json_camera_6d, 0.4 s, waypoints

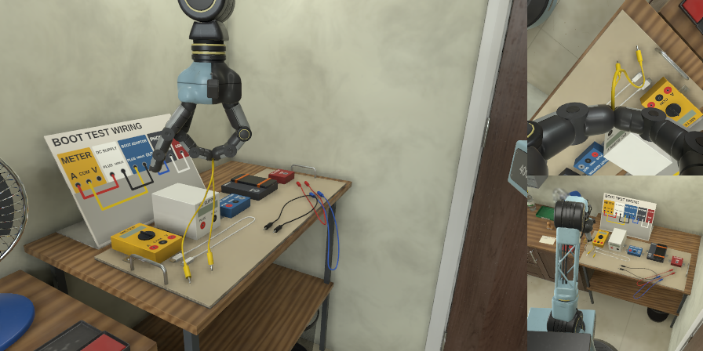R -99 -34 688, -2 95 32, -99 3 -14, 0, tips 0 -12 159, 30 100 174, 0 7 161, -30 100 174. Base. Camera 452, 0 -95 -32
{"arm": {"position": [-0.099, -0.034, 0.688], "rotation": [0.142, 0.321, -0.936, -0.990, 0.027, -0.141], "gripper": 0.000, "thumb": [0.000, -0.012, 0.159], "index": [0.030, 0.100, 0.174], "middle": [0.000, 0.007, 0.161], "ring": [-0.030, 0.100, 0.174]}, "base": [0.000, 0.000, 0.000]}

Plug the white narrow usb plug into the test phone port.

{"arm": {"position": [0.043, 0.030, 0.735], "rotation": [0.142, 0.322, -0.936, -0.990, 0.028, -0.141], "gripper": 0.000, "thumb": [0.000, -0.008, 0.157], "index": [0.030, 0.101, 0.174], "middle": [0.000, 0.000, 0.157], "ring": [-0.030, 0.101, 0.174]}, "base": [0.000, 0.000, 0.000]}
